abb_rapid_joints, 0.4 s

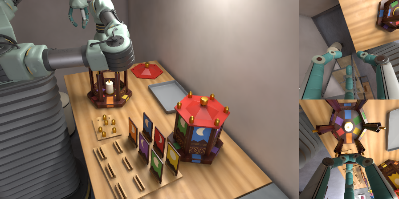R joints 98 37 -79 117 -124 130 -88, 417 -161 224, -1 -4 -100, 53 -85 3, 0, tips 0 -7 146, 6 2 146, -9 6 146. L joints 114 45 -93 107 -111 122 -69, 450 221 283, 0 0 -100, 0 -100 0, 43, tips 0 30 147, 25 -15 147, -25 -15 147. Torso joints 352. Base. Camera 60 -1008 713, 46 66 -60, 83 -55 4
T_ROB_R: MoveAbsJ [97.5,37.4,-78.9,117.2,-124.5,130.2,-87.7], vmax, fine, tool0;
T_ROB_R: g_MoveTo 0.0;
T_ROB_R: Set_thumb [0.0,-7.4,145.8];
T_ROB_R: Set_index [5.8,1.5,145.9];
T_ROB_R: Set_middle [-8.9,5.6,146.3];
T_ROB_L: MoveAbsJ [114.4,44.7,-93.2,106.8,-111.3,121.7,-68.7], vmax, fine, tool0;
T_ROB_L: g_MoveTo 43.4;
T_ROB_L: Set_thumb [0.0,30.2,146.8];
T_ROB_L: Set_index [25.5,-14.7,146.9];
T_ROB_L: Set_middle [-25.5,-14.7,146.9];
Set_torso [352.4];
Set_base [0.0,0.0,0.0];

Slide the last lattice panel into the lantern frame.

T_ROB_R: MoveAbsJ [95.6,37.8,-79.5,118.1,-125.5,128.6,-86.6], vmax, fine, tool0;
T_ROB_R: g_MoveTo 5.8;
T_ROB_R: Set_thumb [0.0,6.1,137.7];
T_ROB_R: Set_index [-12.4,-7.4,132.8];
T_ROB_R: Set_middle [10.3,-6.3,133.2];
T_ROB_L: g_MoveTo 43.6;
T_ROB_L: Set_index [25.7,-15.0,147.0];
T_ROB_L: Set_middle [-25.8,-14.9,147.0];
